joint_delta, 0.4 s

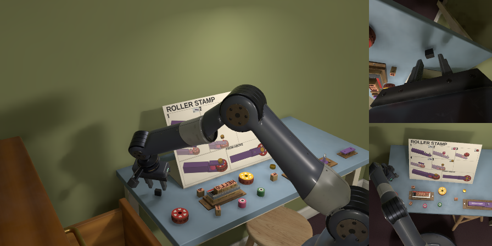R joints -14 56 59 -27 65 93, 652 56 44, 14 -39 -91, 92 38 -2, 39. Torso joints 429. Base. Camera -54 778 743, 57 -70 -42, -78 -63 0

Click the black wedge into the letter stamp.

R505512504492481507500 B500500500
